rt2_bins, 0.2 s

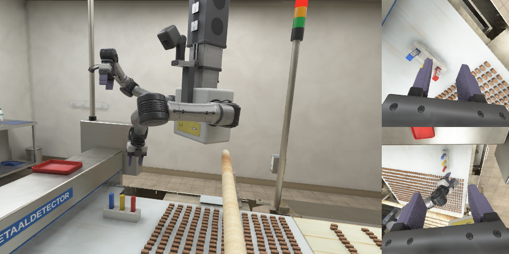R 426 -307 1535, 15 27 -95, -58 -75 -30, 70. L 344 -94 1153, 4 -24 -97, -98 19 -9, 42. Base. Camera 734 884 1515, -59 -79 -16, -80 59 6

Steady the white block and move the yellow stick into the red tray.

0 125 140 109 122 126 127 54 133 132 124 122 132 123 141 128 128 128
